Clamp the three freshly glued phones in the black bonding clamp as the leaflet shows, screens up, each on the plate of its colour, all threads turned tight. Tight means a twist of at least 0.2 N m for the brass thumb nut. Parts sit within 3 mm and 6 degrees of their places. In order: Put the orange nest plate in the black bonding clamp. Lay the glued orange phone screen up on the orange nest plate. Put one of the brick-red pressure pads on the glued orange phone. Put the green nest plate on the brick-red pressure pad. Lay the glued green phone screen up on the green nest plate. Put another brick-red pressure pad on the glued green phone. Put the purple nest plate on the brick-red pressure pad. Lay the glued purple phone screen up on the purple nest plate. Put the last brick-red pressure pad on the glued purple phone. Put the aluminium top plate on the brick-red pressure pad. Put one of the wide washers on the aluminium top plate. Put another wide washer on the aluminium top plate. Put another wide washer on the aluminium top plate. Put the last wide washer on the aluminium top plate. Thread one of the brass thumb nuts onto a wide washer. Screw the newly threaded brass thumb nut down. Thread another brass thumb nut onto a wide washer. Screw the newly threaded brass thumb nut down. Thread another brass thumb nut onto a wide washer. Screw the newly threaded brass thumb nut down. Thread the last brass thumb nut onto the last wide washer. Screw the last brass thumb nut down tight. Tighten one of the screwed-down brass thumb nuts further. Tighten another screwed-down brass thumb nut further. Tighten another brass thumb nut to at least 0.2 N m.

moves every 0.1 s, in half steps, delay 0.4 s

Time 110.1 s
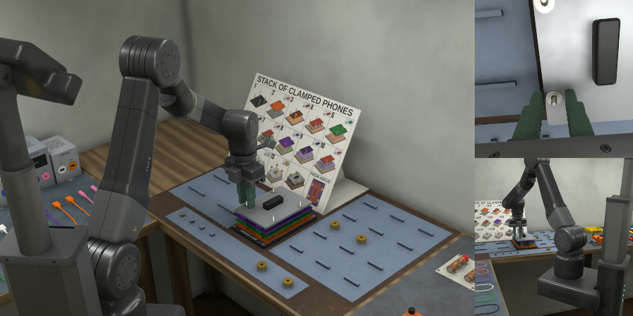C528 R492743641500600500565500424024e449620591

R443472513
R422486520500500500500
R409496524
R405498526
R402498526
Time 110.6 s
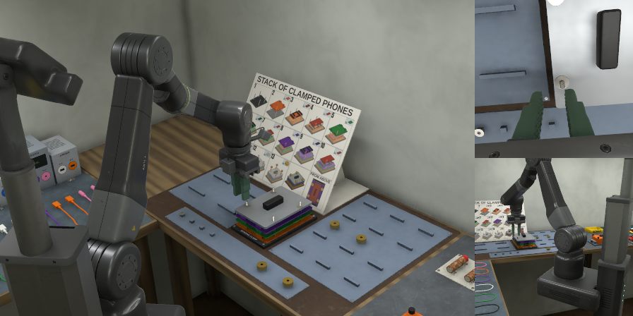C528 R488737642501600500565500424024e445617588

R402498526
R408502523
R419506520
R439520515
R463538508
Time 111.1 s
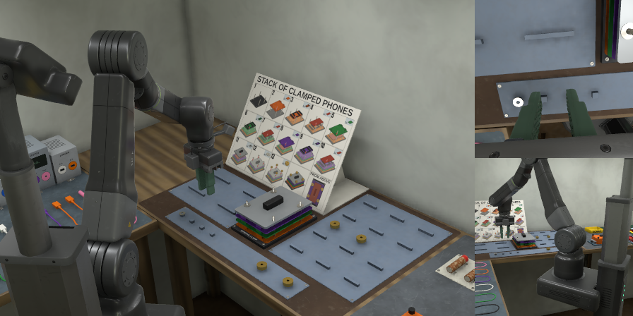C528 R460736650501600500565499424027e431615588

R483546503
R494538500
R499522499
R500510497
hold
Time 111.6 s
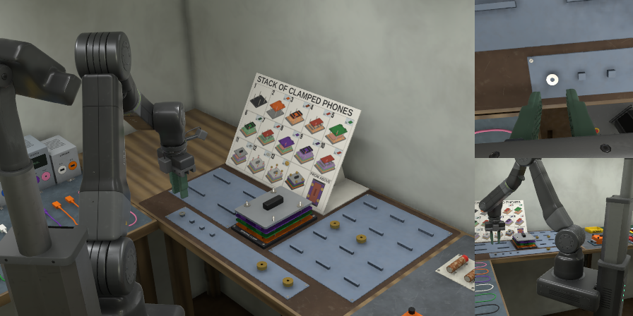C528 R447742654501600500565499424027e425616591

hold
hold
R500512497
R501526499
R501534499
R500534497
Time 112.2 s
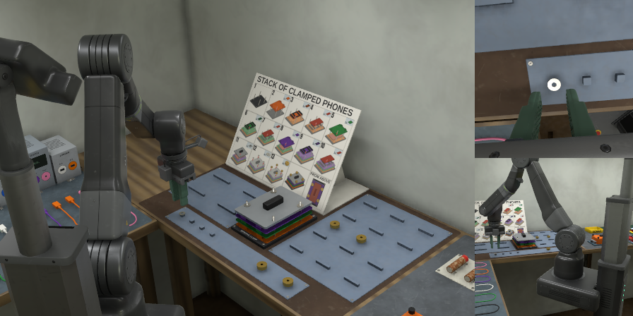C528 R446746654500600500565500424027e425619595

R500530497
R499522499
R499510499
hold
hold
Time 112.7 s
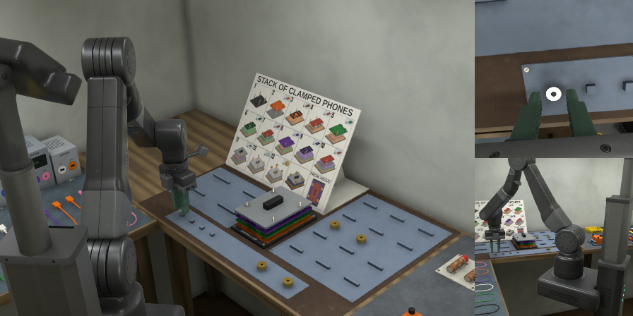C528 R446754654500600500565500424027e426622599

R501498499500500500473
hold
hold
R499500499
hold
hold
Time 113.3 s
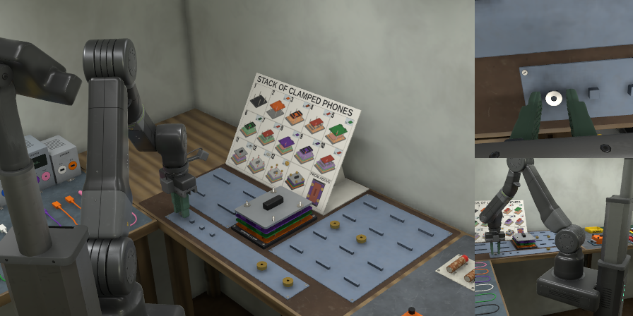C528 R446756654500600500565500424027e426624601

R500498497
hold
hold
hold
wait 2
R499480499
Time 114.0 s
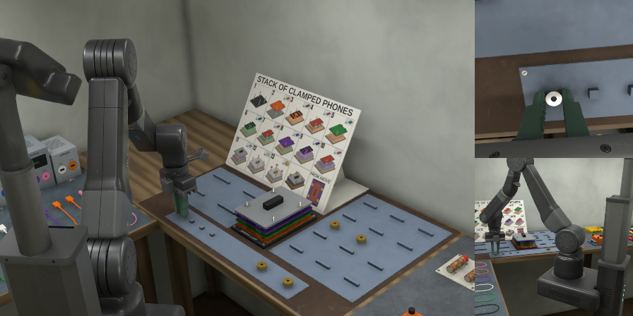C528 R446756654500600500565500424017e426624602

R499458499
R500434497
R503422497
R514426492
R531442483
R557468470
R578488457
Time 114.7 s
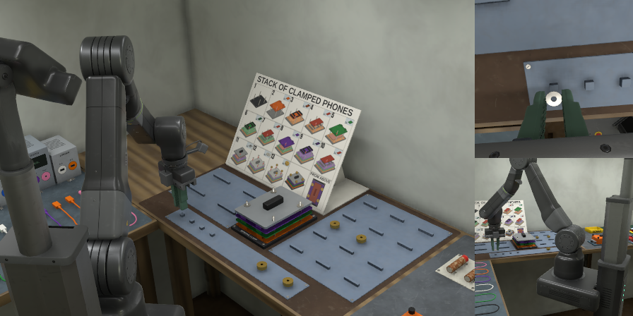C528 R446746654500600500565500424017e425618593

R591498450
R595498449
R595498446
R595498446
R595500449
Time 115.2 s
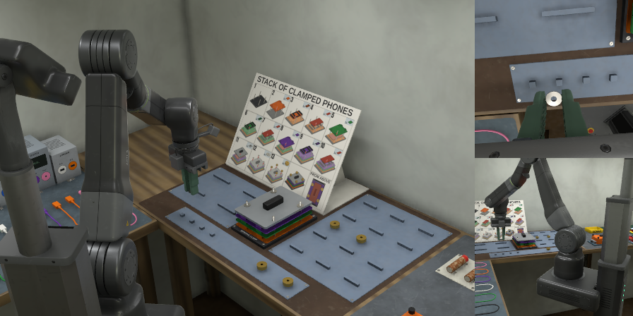C528 R458736648500600500565500424017e430614586

R595500449
R594498447
R591498447
R580500456
R566502464
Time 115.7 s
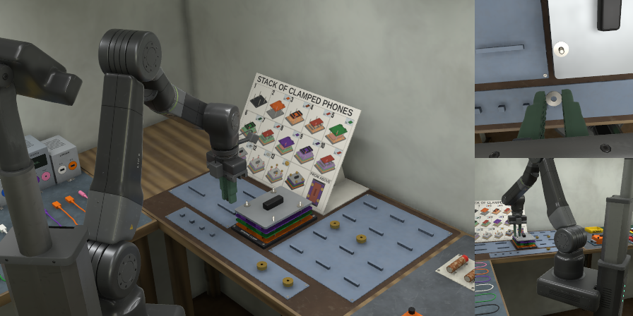C528 R486736633500600500565500424017e445614581

R540510478
R517518489
R504514496
hold
hold
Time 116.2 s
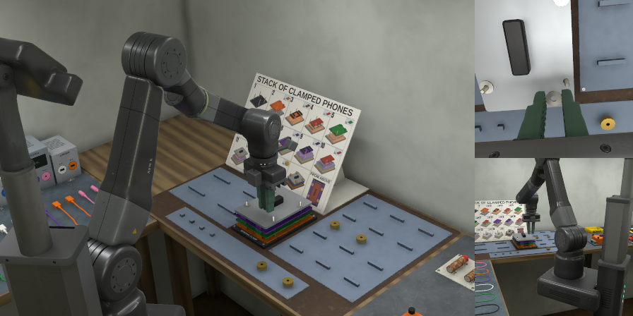C528 R507736623500600500565500424017e454615579

hold
hold
hold
R496498499
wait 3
R497500500
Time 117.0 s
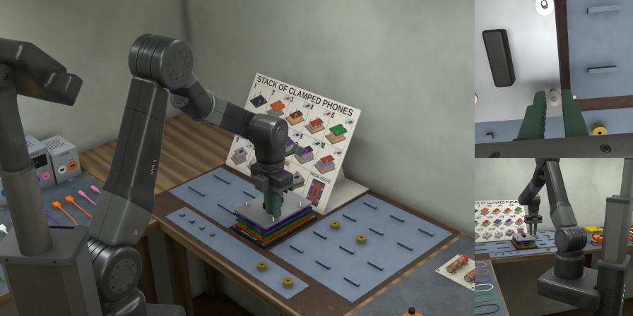C528 R509739621500600500565500424017e456617580

R497504500
R499508499
R497510497
R497508497
R499508499
R499508499
R499510499
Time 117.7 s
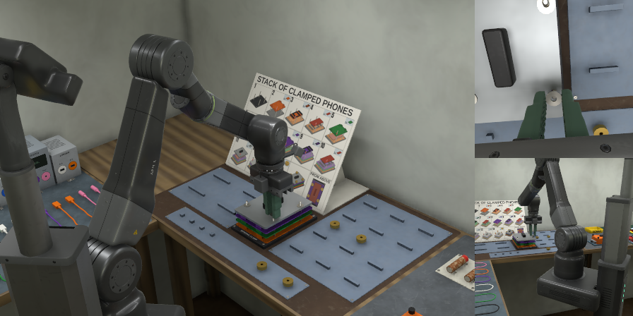C528 R509740621500600500565500424017e457617581

R499508499
hold
hold
hold
R496498499500500500510
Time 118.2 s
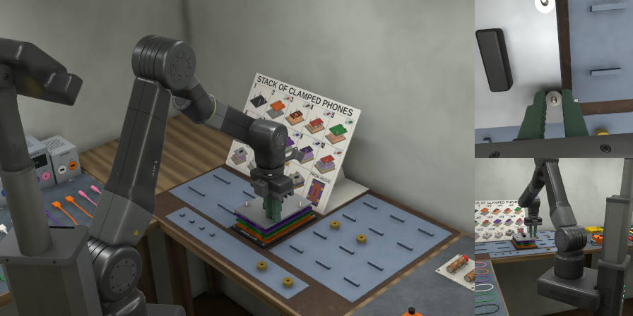C528 R509743621500600500565500424017e457618582

R496498499500500500507
hold
R499498499
R499490499
R499476496
R495464486500500500511
R490462470
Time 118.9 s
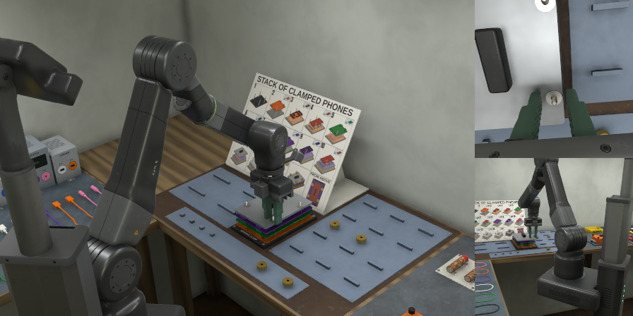C528 R509743621500600500565500424027e458618582

R485470450
R478484429
R473494415
R473498409
R474504416
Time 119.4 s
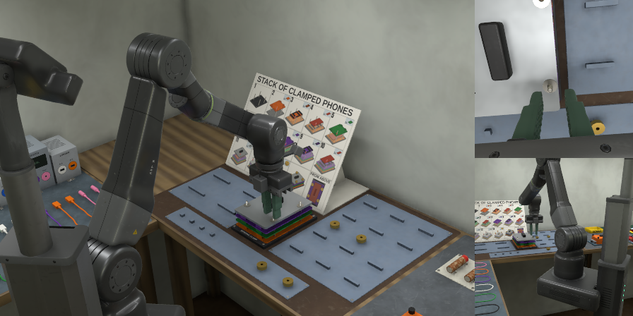C528 R508737617500600500565500424024e454614575

R478512429500500500500
R484526449
R490542470
R496546487
R497538497
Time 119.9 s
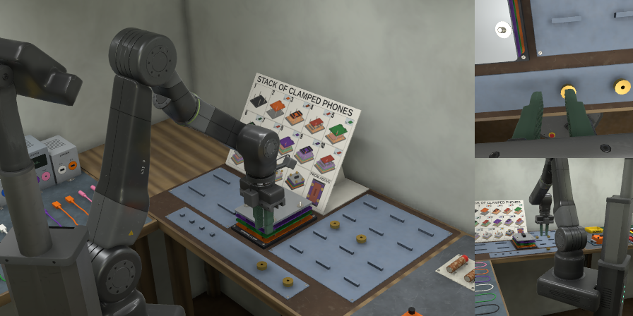C528 R502736596500600500565500424034e449608563

R497522500
hold
R500500500
hold
hold
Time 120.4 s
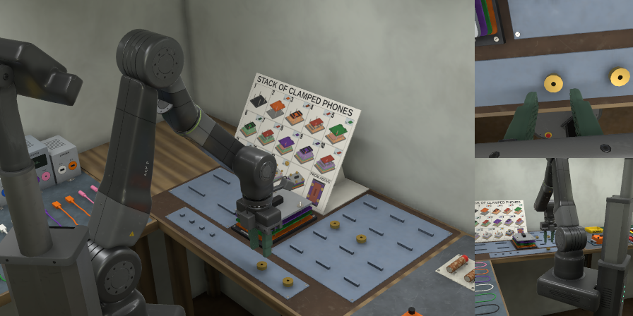C528 R500745590500600500565500424035e454610567

hold
R497512500
R497528500
R499538499
R500538500
R499532499
R497522500
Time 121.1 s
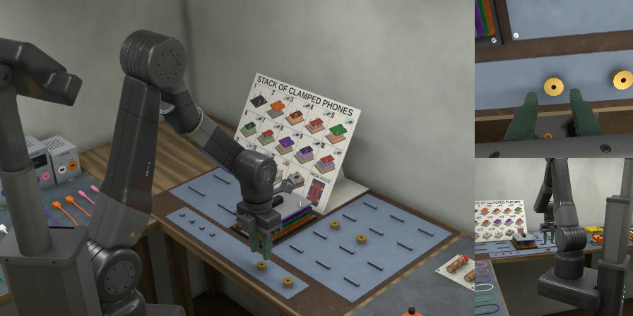C528 R500749590500600500565500424035e456612570

R497510500
hold
hold
R499498499500500500481
hold
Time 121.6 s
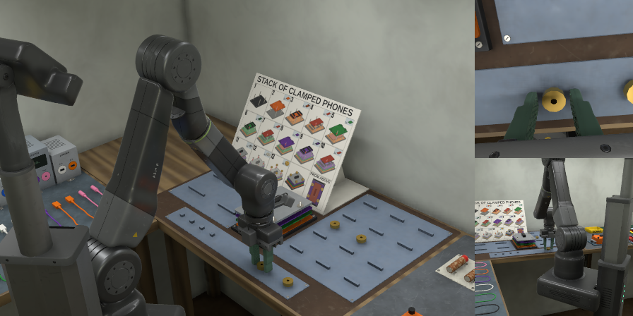C528 R500757590500600500565500424035e461616574

hold
hold
hold
hold
hold
hold
